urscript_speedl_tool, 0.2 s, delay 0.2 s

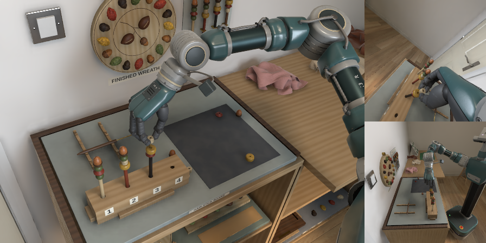R -45 580 586, 1 100 0, -85 0 -52, 7, tips 15 34 124, 23 57 125, 6 55 125, -10 43 56, -22 42 51. Base. Camera 785, 3 67 74, 100 -5 0

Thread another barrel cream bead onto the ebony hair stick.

speedl(in_tool([0.003, 0.003, 0.011, 0.00, 0.00, 0.00]), a=5)
rq_move(255)
set_thumb([0.000, 0.000, 0.000])
set_index([0.000, 0.000, 0.000])
set_middle([0.000, 0.000, 0.000])
set_ring([0.000, 0.000, 0.000])
set_little([0.000, 0.000, 0.000])
set_base([0.000, 0.000, 0.00])
